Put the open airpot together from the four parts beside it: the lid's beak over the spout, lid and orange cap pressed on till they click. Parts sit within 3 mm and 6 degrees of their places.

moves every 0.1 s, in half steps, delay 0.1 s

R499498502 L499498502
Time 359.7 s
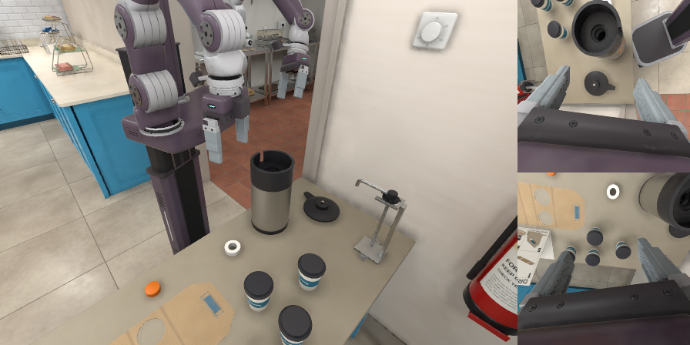C535 R485572373500600500549500587094e442476412 L527571460484590460456530585094e486474503

B499501496
B495503485
B490507470
L494498504 B486510455
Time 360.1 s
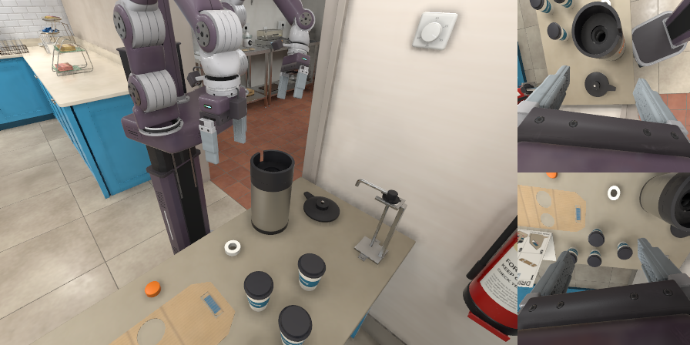C535 R480572373500600501553500585094e439476414 L526571458482590461460529587094e486474503

R493496506 B482513443
B479515433
B477517427
B476518424
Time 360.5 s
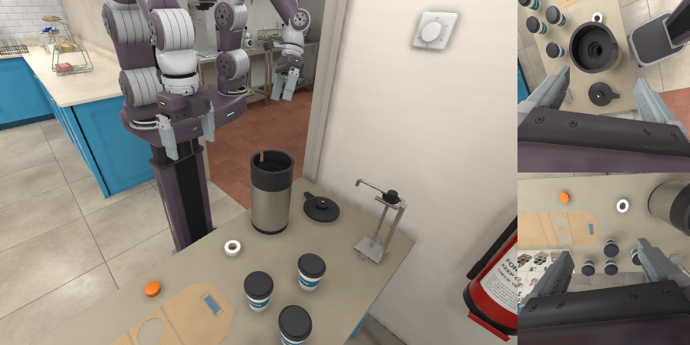C535 R456572377500600500567500574094e424476424 L517570452475590465476530592094e487474503

B477518425
B478517430
B481515438
B484512448
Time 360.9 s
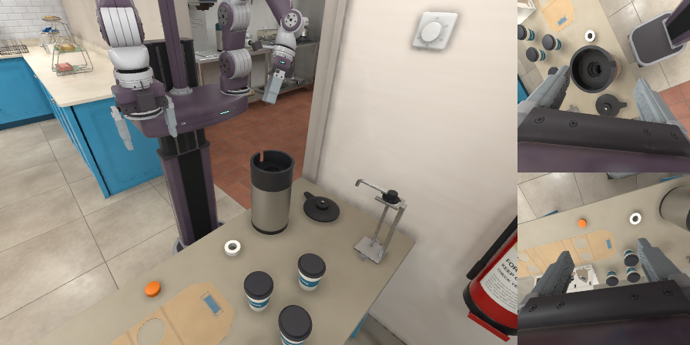C535 R435572385500600500580500561094e413476435 L508570448469590470493530595094e488474503

B488508462
B493505477
hold
hold
